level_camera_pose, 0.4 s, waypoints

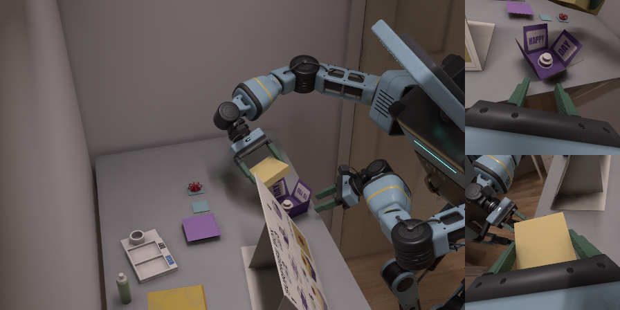R 74 1062 1418, 57 59 -57, -79 21 -58, 97. L 230 1155 1378, -81 58 14, 16 -1 99, 50. Base. Camera 1993, -2 58 82, 100 3 0
R519766605557559443421521442097 L558789594419558514516499599050 B500500500

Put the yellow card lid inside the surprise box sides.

R521769602559557443422522441088 L558789594420558514517499599050
